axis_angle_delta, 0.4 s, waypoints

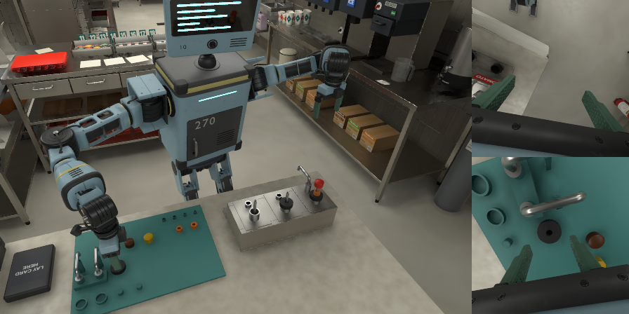R 405 -535 70, 0 1 -100, -97 25 0, 62. L 341 383 297, 0 0 -100, 0 100 0, 110. Base. Camera 1089 -547 906, -67 44 -60, 54 84 2

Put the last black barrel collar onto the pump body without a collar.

right position: -0.2 -0.7 -0.7; rotation: -0.36 -0.23 0.90 1.7
left position: 0.0 0.0 0.0
base: 0.0 0.0 0.0
